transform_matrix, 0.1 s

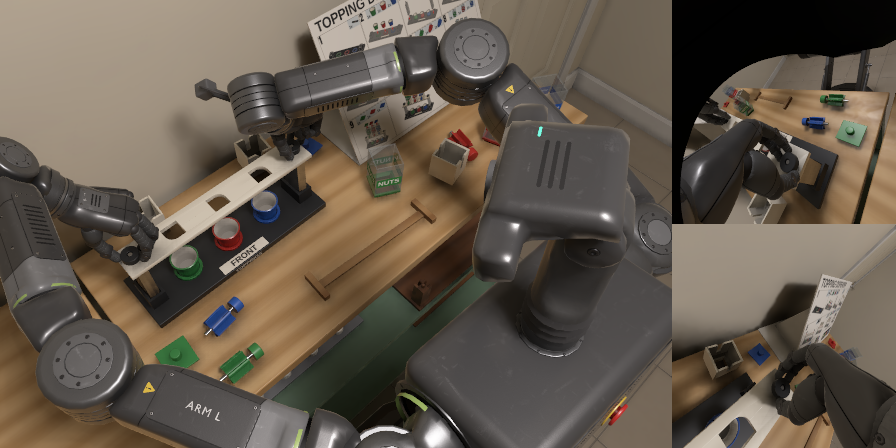R 564 -46 150, 0 0 -100, 43 -90 0, 24, tips 7 27 123, 25 64 125, 6 67 125, -10 41 58, -22 41 53. L 551 282 149, 0 -1 -100, 54 84 0, 24, tips 19 -26 124, 24 -68 126, 5 -63 125, -10 -41 58, -22 -41 52. Base. Camera -15 332 905, 44 -36 -83, -65 -76 -1
right matrix: 0.904 0.428 -0.002 0.564 0.428 -0.904 0.004 -0.046 0.000 -0.005 -1.000 0.150; gripper: 0.024; thumb: 0.007 0.027 0.123; index: 0.025 0.064 0.125; middle: 0.006 0.067 0.125; ring: -0.010 0.041 0.058; little: -0.022 0.041 0.053
left matrix: -0.841 0.542 0.004 0.551 0.542 0.841 -0.007 0.282 -0.007 -0.003 -1.000 0.149; gripper: 0.024; thumb: 0.019 -0.026 0.124; index: 0.024 -0.068 0.126; middle: 0.005 -0.063 0.125; ring: -0.010 -0.041 0.058; little: -0.022 -0.041 0.052
base: 0.000 0.000 0.000

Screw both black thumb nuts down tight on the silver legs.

right matrix: 0.903 0.429 -0.004 0.563 0.429 -0.903 0.004 -0.045 -0.002 -0.006 -1.000 0.150; gripper: 0.026; thumb: 0.006 0.026 0.123; index: 0.025 0.065 0.124; middle: 0.006 0.070 0.125; little: -0.021 0.041 0.053
left matrix: -0.840 0.542 0.000 0.549 0.542 0.840 -0.002 0.283 -0.001 -0.001 -1.000 0.149; gripper: 0.026; thumb: 0.022 -0.027 0.124; index: 0.024 -0.070 0.126; middle: 0.005 -0.066 0.125; ring: -0.010 -0.041 0.057
base: 0.000 0.000 0.001
